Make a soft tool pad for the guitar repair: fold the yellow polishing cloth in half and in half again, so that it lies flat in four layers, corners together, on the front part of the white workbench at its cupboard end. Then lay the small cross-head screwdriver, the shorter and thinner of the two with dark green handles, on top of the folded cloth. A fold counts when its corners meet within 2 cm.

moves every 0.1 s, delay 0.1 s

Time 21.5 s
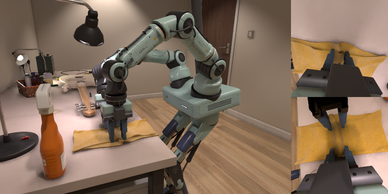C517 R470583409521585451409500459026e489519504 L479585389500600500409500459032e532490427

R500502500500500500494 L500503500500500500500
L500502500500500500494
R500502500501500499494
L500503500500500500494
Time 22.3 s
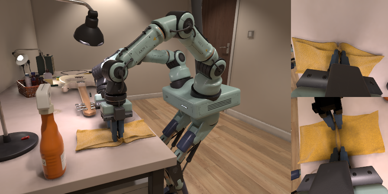C517 R470583409522585451409500459008e489519504 L479584389499600500409499459010e532489427

R500503500501500500497
hold
R500501501501500501500 L501501500500501500500
R501493502499500504500 L503493501499501503497
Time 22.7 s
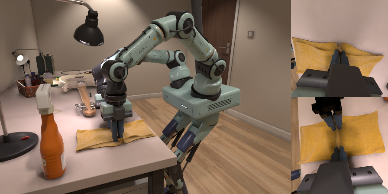C517 R471583409522585452409500459006e490519503 L479584389500600500409499459009e532489427

R502483503497500507500 L505483502497500507500
R506470505495500511500 L507470503495500510500e530466505
R509461506495500512500 L509461505494500512500
R512456507496500510500 L511456506495500510497
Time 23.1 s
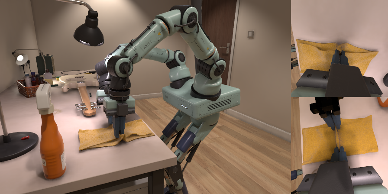C517 R472576410514584448409490459005e488506510 L480578390491599496409490459006e541479429

R514455508497500507500 L513454507497501508504
R516454510498501504500 L516454509
R519454511 L519454511
R525458515501501500500 L525459514500501499500
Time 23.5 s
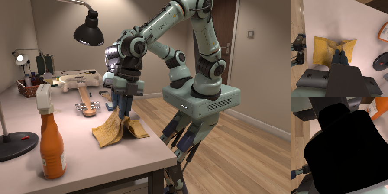C517 R477560413506583444410480461005e492491517 L485561393482598492410480461005e554468434

R532465518502501498500 L532466517501501497500
R539477522502501496500 L538477521502502496500
R543487524503501494500 L542487523502501494500
R545496525503501493500 L544496524503501493500
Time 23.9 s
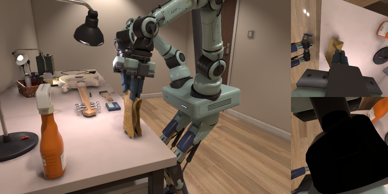C517 R489548419508584446409483462005e497480524 L497550400484599494409483462005e566461438

R545500525503501493500 L545501524503501492500
R545504526503500492500 L545503525503501492500
R544504526503500492500 L545504525503500492500
R540504524503500493500 L541504523503500493500
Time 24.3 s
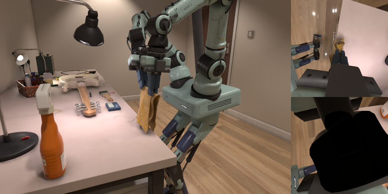C517 R505548428515584448408493462005e500473530 L513550409493600497408493462005e577458442

R534503520503501494500 L534504519503500494500
R522502512 L522502511
hold
hold
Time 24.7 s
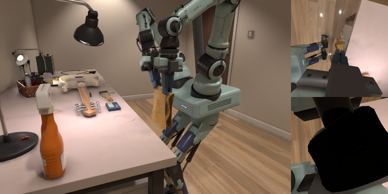C517 R516549435520585450407500463005e502470533 L524551415499600500407499462005e583457444

hold
R500510501 L500511500
R499521500 L499521499
R494534498 L495533498
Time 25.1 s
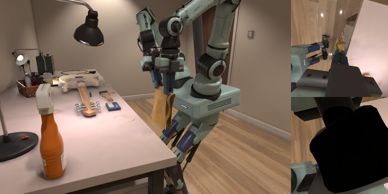C517 R516551435520585450407500463005e501471532 L524553415499600500407500462005e581457444

R487538495 L487537494
R475535491 L476535490500501499500
R465528487501500499500 L465529486
R458523484 L458523484
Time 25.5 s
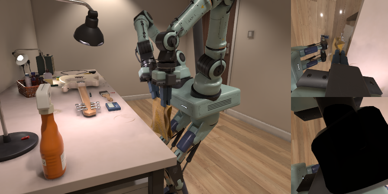C517 R510563433520585451407500463005e496479527 L518565413500600501407501463005e568461438

R456522483 L456521483
R455521483 L456520482
R455520483 L456520482500500500500
R455519483 L455519482
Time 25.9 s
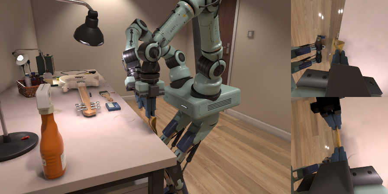C517 R495571426521585452407501462005e489491522 L503573407501600501407501463005e552469433

R455518483 L455518482
R455517483500500500500 L456517482
R456515483 L457516483
R459512484 L460513484
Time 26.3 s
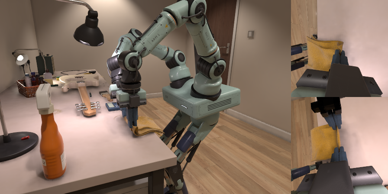C517 R479578420521585452407501462005e485505516 L487579400501600501407501463005e538480430

R462509485 L463510485
R467507486 L467507487
R473505489500500500515 L473505489500500499515
R483503493 L483503493
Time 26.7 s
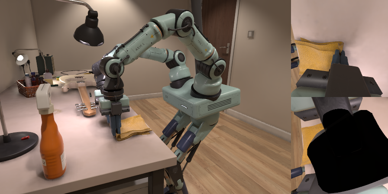C517 R466581415521585452407502462005e487517508 L474583395501600501407501463005e529491428

L492501497
L498500500500500501497
hold
hold
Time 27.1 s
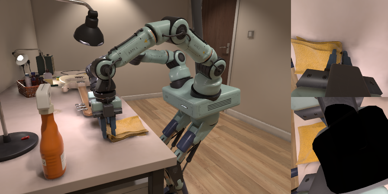C517 R463581414522585452407502462020e488520506 L471583394502600501407502463017e528494428

R499500500
hold
L500500500
L500500500500500500503
hold
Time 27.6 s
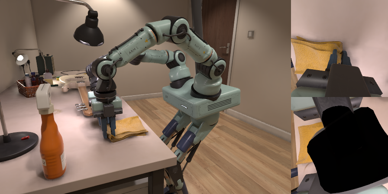C517 R462581414521585452407502462020e488520506 L471583394501600501407502463021e528493428

hold
L500500500500500500497
hold
hold
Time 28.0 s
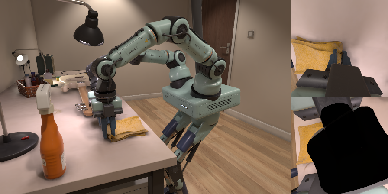C517 R463581414521585452407502462020e488520506 L471583394501600501407502463018e528493428

R500490503 L499490500
R501481509 L500481499499501500508
R508478520 L503474498499505500500
R517484530501501500500 L507475497500510500500
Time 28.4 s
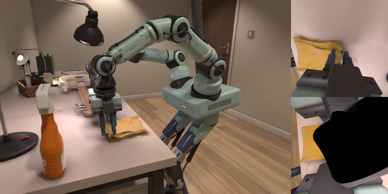C517 R463576416521585451407501462020e486514510 L471578393501600500407501464026e529491429

R522489541502501501500 L510479495500514500506
R522490551503501501500 L512484493500518500500
R515489559 L515489493500520500507
R503488563503500501500 L515492493500522500500
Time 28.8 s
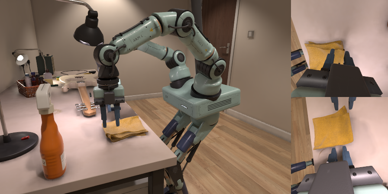C517 R470572433519586453407501464020e483497527 L475572391501600500401501484039e534487428

R492487563503500501500 L515492493500522500506
R484487562503501501500 L515493492500522500500
R480488562503501500500 L515493492500522500507
R476490561503501500500 L515493493501522500500
